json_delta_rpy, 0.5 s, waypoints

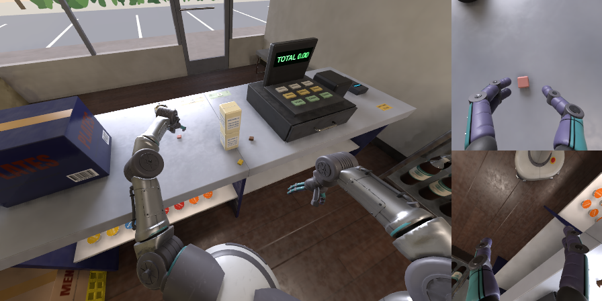R 330 -130 99, 0 0 -100, 0 100 0, 83, tips 0 -50 96, 8 49 97, -8 49 97. L 467 455 65, 44 27 -86, 37 -92 -10, 37, tips 0 25 96, 8 -24 96, -8 -24 96. Camera 51 30 563, 59 25 -77, 39 -92 0

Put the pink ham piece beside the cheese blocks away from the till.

{"right": {"position": {"x": -0.1, "y": -0.2, "z": 0.0}}, "left": {"position": {"x": 3.9, "y": 11.6, "z": -6.0}, "rotation": {"roll": 0.6, "pitch": -1.4, "yaw": 1.3}, "index": {"index_x": 0.0, "index_y": 0.6, "index_z": 0.0}, "middle": {"middle_x": 0.0, "middle_y": 0.6, "middle_z": 0.0}}}
